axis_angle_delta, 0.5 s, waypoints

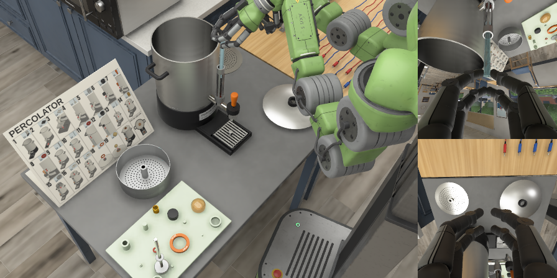R 494 -370 270, 0 0 -100, -97 26 0, 12, tips 19 -14 146, 18 14 147, -18 14 147, -18 -14 146. L 538 -61 429, 59 41 -70, -58 82 -1, 7, tips 19 11 146, 18 -13 146, -18 -6 145, -18 5 145. Base. Camera 137 813 1256, 26 -53 -81, -89 -45 1

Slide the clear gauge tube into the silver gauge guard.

right position: 0.0 0.0 0.0; rotation: -0.99 -0.11 0.00 0.1; thumb: 0.0 0.0 0.0; index: 0.0 0.0 0.0; middle: 0.0 0.0 0.0
left position: 0.0 0.0 -6.7; gripper: 0.0; thumb: 0.0 -1.3 -0.6; index: 0.0 1.9 -0.9; middle: 0.0 1.7 -0.9; ring: 0.0 -1.6 -0.9
base: 0.0 0.0 0.0
